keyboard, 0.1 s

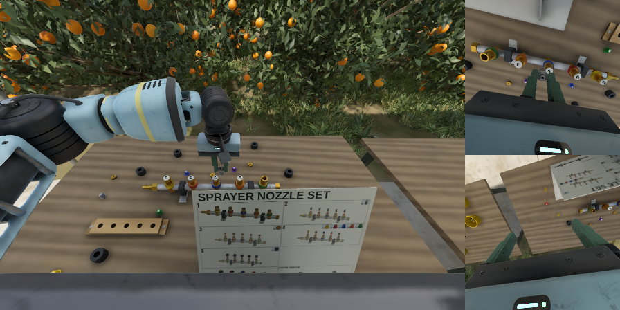R 414 101 196, 0 100 0, -100 0 0, 110. L -37 381 312, -1 100 -1, -100 -1 1, 20. Base. Camera 570, 0 72 69, 100 0 0

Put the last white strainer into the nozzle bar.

L> d24 f1 w4 x20
